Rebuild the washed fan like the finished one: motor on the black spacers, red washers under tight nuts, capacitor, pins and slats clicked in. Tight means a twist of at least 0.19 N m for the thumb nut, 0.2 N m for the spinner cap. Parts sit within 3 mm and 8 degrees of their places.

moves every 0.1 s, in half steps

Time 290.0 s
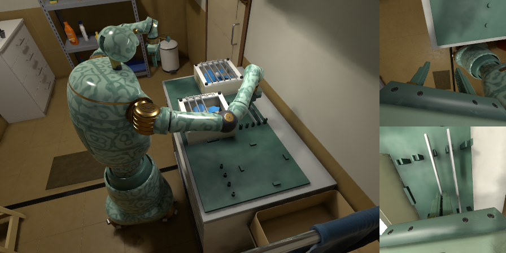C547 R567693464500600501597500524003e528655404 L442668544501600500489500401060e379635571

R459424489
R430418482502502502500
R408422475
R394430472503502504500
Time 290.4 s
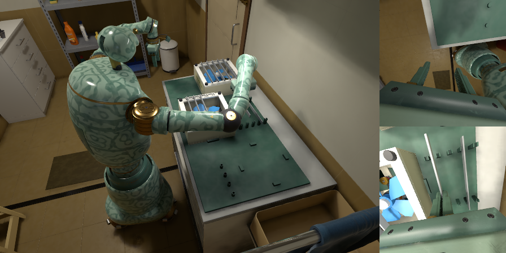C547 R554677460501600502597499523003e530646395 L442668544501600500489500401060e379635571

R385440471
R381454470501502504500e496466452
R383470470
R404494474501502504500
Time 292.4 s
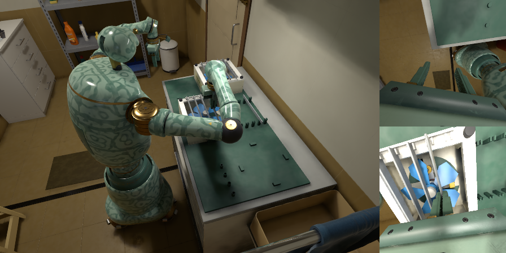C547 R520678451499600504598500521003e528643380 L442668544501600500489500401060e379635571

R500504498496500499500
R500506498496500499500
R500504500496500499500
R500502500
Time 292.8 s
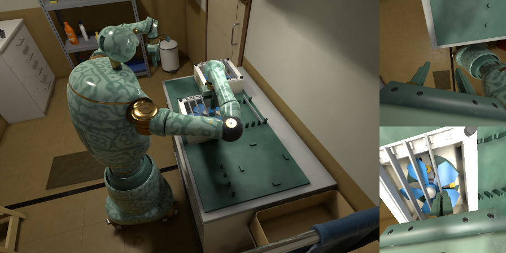C547 R521679451500600500598500521003e528643382 L442668544501600500489500401060e379635571

hold
R500500498
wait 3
R500506498
R498514498
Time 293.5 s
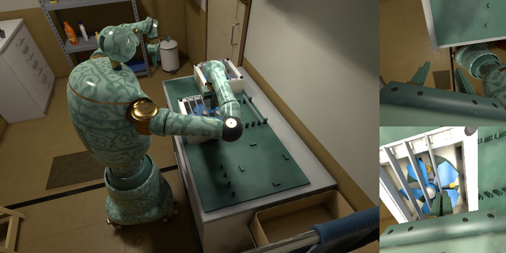C547 R521680451500600501598500521003e528643382 L442668544501600500489500401060e379635571

hold
R500510498
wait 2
R500504498
R500498498
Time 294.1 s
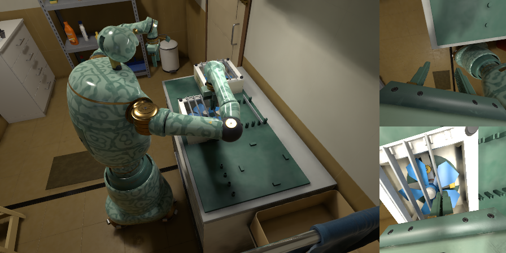C547 R520680452500600501598500521003e528643382 L442668544501600500489500401060e379635571

hold
hold
hold
R500498498500500500517
hold
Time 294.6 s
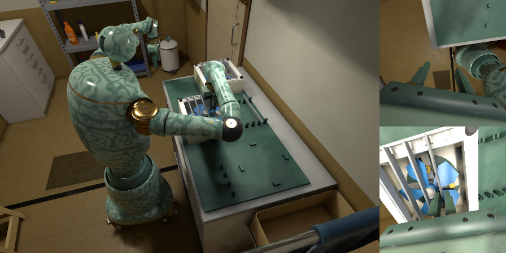C547 R521680451500600501598500521020e528643382 L442668544501600500489500401060e379635571

hold
hold
R500490500
R500474500
R508458501
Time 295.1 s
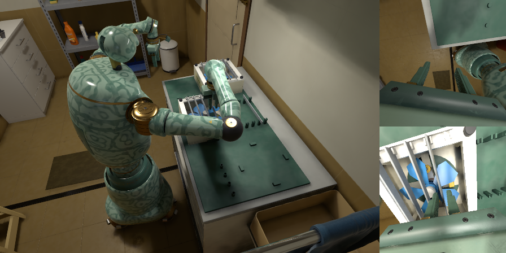C547 R521679451500600501598500521020e528641382 L442668544501600500489500401060e379635571

R525448506
R555452515
R590468525500498500500
R615488531
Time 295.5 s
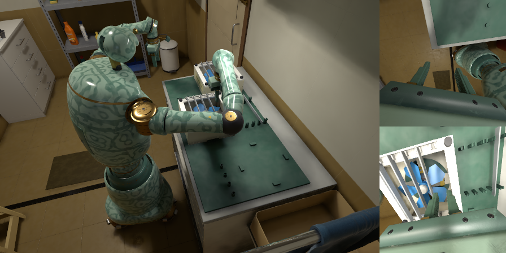C547 R532668454499600501598501521020e529636386 L442668544501600500489500401060e379635571

R628506535500498498500
R630520536500498498500
R628530537
R619540532
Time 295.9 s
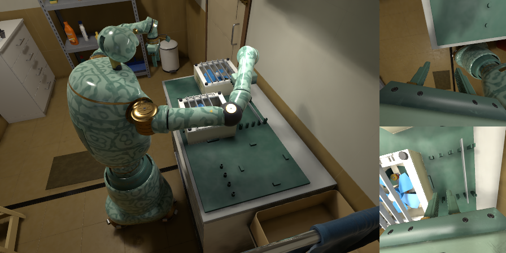C547 R559671461499600500597501523020e530640400 L442668544501600500489500401060e379635571

R604550527501498496500
R574552518
R540546509500498498500
R515530504
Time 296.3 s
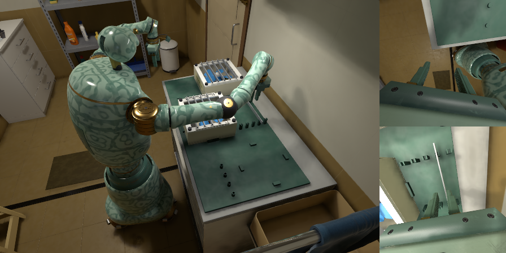C547 R575681465499600501597501524020e528645413 L442668544501600500489500401060e379635571

hold
hold
hold
R500514500
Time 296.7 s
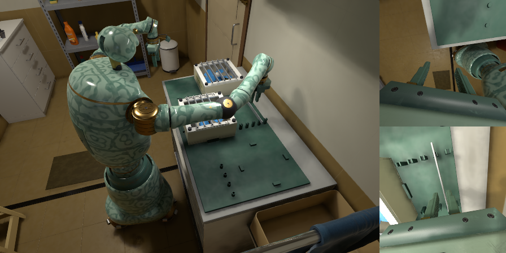C547 R575683465499600501597500524020e528646414 L442668544501600500489500401060e379635571

R500530500
R500544498
R500550498500500498500
R498546500
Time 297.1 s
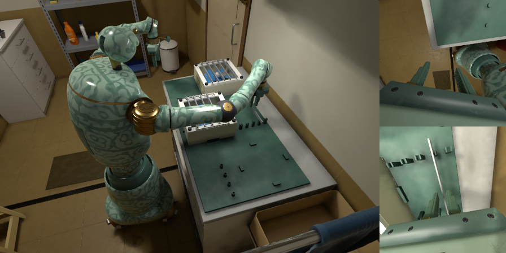C547 R576691465500600500597500524020e528651413 L442668544501600500489500401060e379635571

R498536500
R500520500
hold
hold
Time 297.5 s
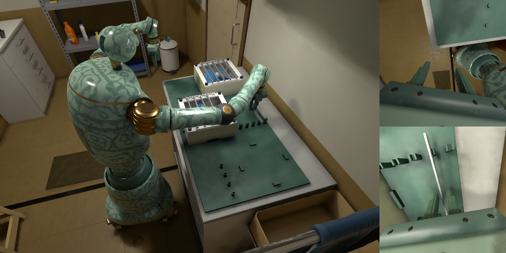C547 R576696466500600500597500524020e527653413 L442668544501600500489500401060e379635571

R498498498502500500480
hold
hold
hold
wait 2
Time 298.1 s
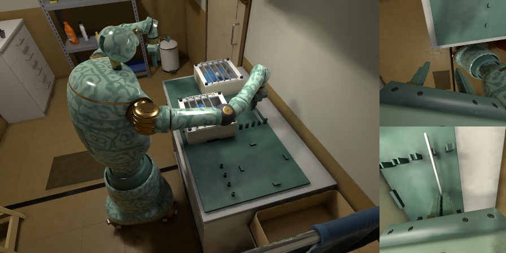C547 R575696465500600501597499524003e527654412 L442668544501600500489500401060e379635571

R500484500
R496470501
R481456495
R461450488500502500500
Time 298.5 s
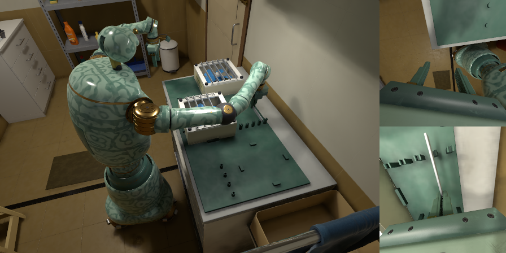C547 R574691465501600501597499524003e528651411 L442668544501600500489500401060e379635571

R436442481
R410438475502502502500
R393440470503502504500
R387444469
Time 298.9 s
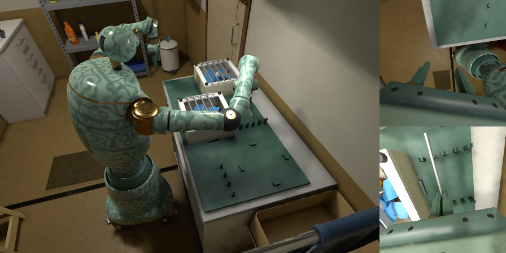C547 R557679461502600503597498523003e530646396 L442668544501600500489500401060e379635571

R387452469501502504500
R389460469501502504500
R404474472501502504500
R427488478501502504500
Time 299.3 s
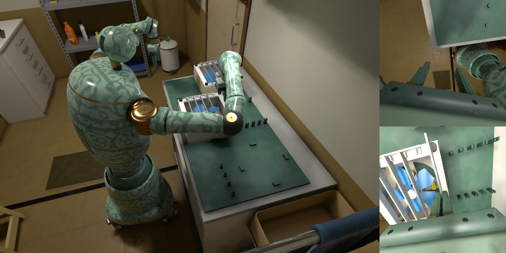C547 R535671455501600504598499521003e529639385 L442668544501600500489500401060e379635571

R455506487
R479516494
R494514499
hold
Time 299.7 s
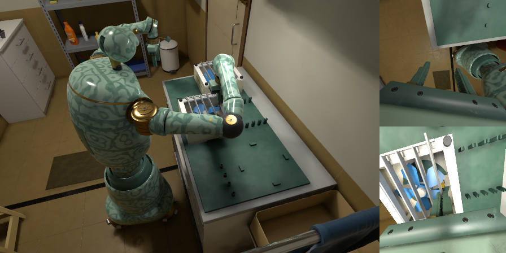C547 R529673454499600504598500521003e529639383 L442668544501600500489500401060e379635571

hold
hold
R500504498
R500512498
R500516498
